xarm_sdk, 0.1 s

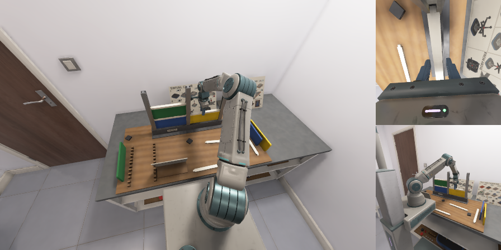R 671 -116 189, 0 -4 -100, 100 1 0, 36. Base. Head -11 49. Camera 0 135 854, 64 -13 -76, -20 -98 0
arm.set_servo_cartesian([671.4, -116.1, 189.2, -179.9, 2.2, 90.6])
arm.set_gripper_position(278)
base.move(0.0, 0.0, 0.0)
head.move(-11.4, 49.2)

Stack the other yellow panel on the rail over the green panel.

arm.set_servo_cartesian([671.5, -116.0, 207.7, -180.0, 2.2, 90.6])
base.move(-0.1, 0.0, 0.0)
head.move(-11.3, 49.2)
